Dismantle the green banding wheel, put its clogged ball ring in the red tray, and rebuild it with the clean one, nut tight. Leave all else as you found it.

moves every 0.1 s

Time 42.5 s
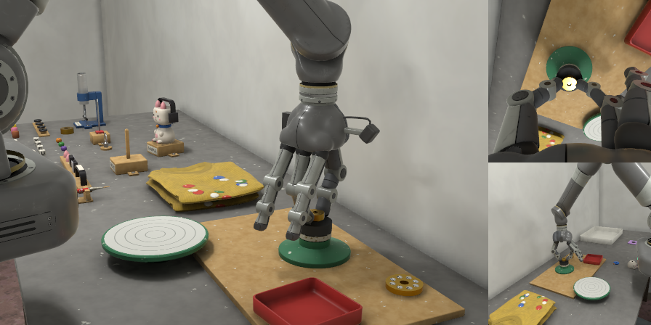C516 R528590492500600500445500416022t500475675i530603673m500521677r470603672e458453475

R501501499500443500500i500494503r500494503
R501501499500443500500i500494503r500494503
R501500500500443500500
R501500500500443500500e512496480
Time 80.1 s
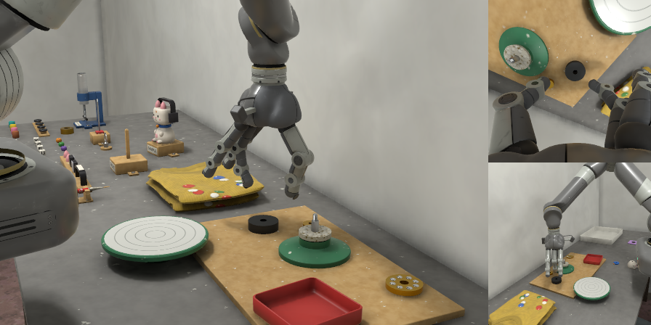C516 R511584515500600501424500565073t500451676i530618663m500547678r470618662e484458440

R526492467500525501500i500510492
R528499465500525501500r500504496
R525500467500523500500i500505496r500502498
R521501472499519500500
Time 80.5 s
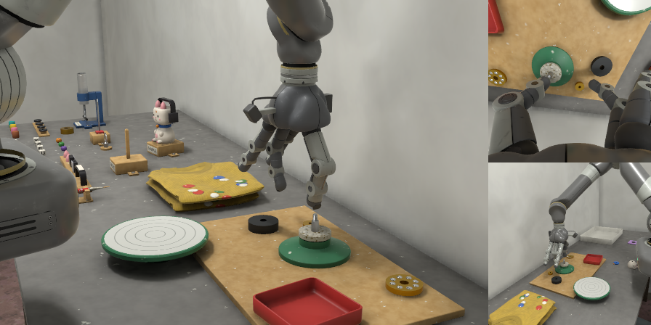C516 R522583500500600501452499588073t500451676i530623658m500547678r470624657e482455432

R519502476499514500500i500502498
R515505481500508500500
R511507486
R505505493
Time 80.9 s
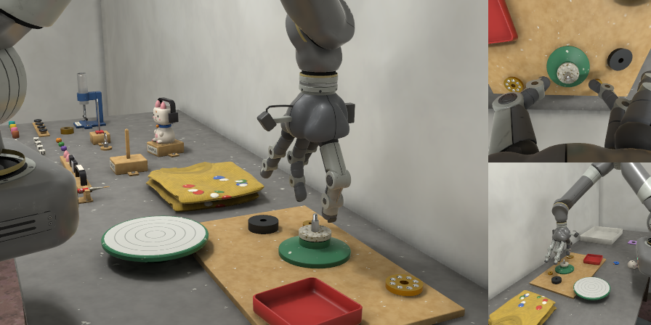C516 R528586492499600501462499592073t500451676i530624657m500547678r470624657e483456428

R502502498
hold
hold
R499508500t500504500m500496500
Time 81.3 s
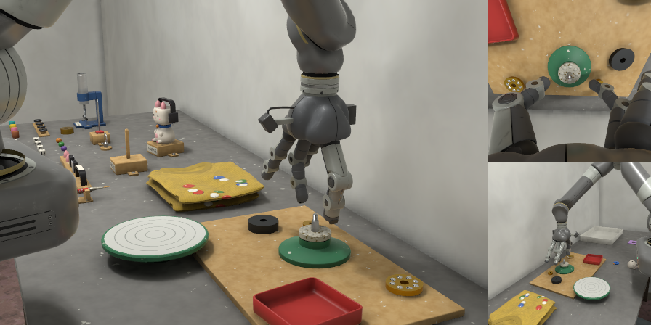C516 R528586492500600501461499592073t500451676i530624657m500547678r470624657e483456428

R499517500t500505500m500495500
R500520501t500505500m500495500
R500518501t500505500m500495500
R499514500t500505500m500495500
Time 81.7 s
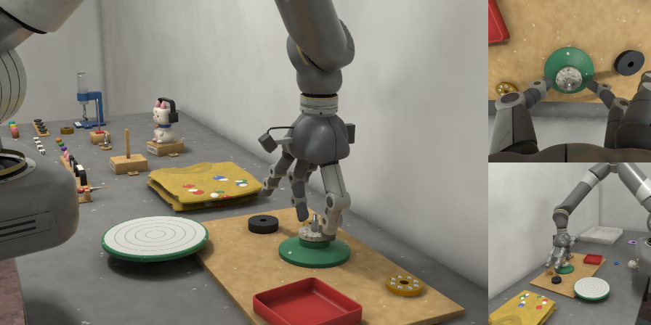C516 R528595492499600501461499592062t500456676i530624657m500541678r470624657e487460430

R499510499t500505500m500495500
R500505500t500505500m500495500
R500502500t500505500m500495500
Rt500505500m500495500
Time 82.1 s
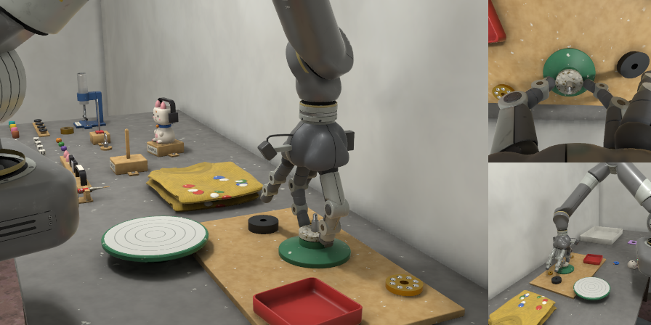C516 R528597492500600501461499592052t500461676i530624657m500536678r470624657e488461430

Rt500501500m500495500
Rt500502499m500496499r500500501
Rt500506498i500495504m500490497r500496503
Rt500510498i500493506m500485496r500493506
Rt500510498i500492506r500493506
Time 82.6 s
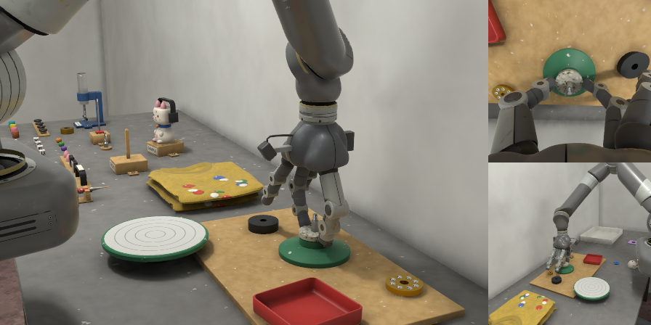C516 R528597492500600501461499592049t500462676i530619661m500534678r470620661e488461430

Rt500511498i500492506m500485496r500492506
Ri500492506r500492506
R500499500i500492505r500492506
R500495500i500492505r500492505
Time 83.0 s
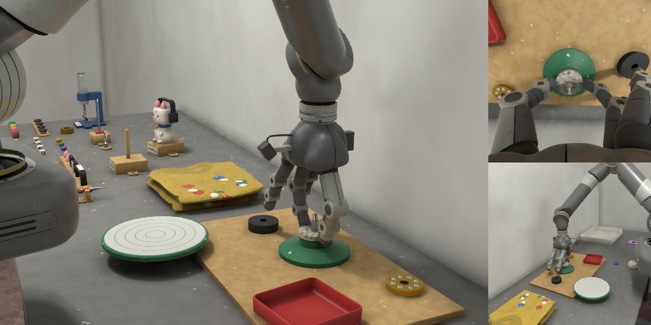C516 R528596492500600501461499592048t500462676i530609668m500534678r470611668e488461430

R500490500i500492505r500492505e497497496
R500486500i500492505r500492505e495495495
R501483500i500492505r500492505e492492496
R500479500i500493504r500493504e490491496
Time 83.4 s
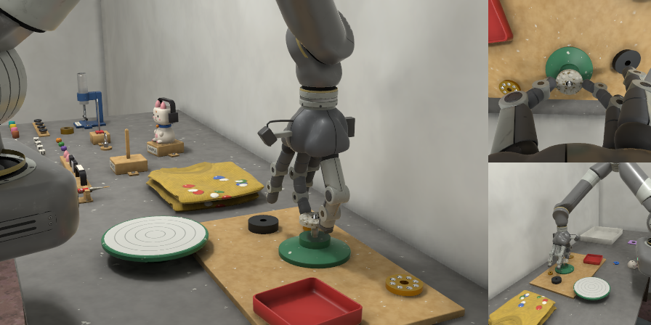C516 R528591492500600501461499592048t500462676i530601673m500534678r470602673e486458429

R500478498e489490495
R499480491500502500500e487488492
R497484481500504500500e485487488
R495489468500508500500e482486484
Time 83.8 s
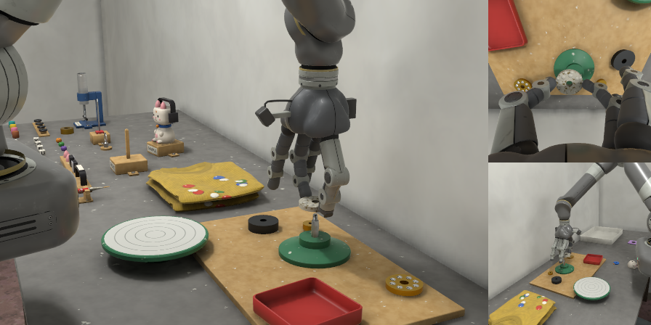C516 R527582486500600501466499594048t500463676i530597676m500534678r470598675e480453425

R494495458500513500500
R494499453500516500500
R493500451499518501500
R493500450499519501500
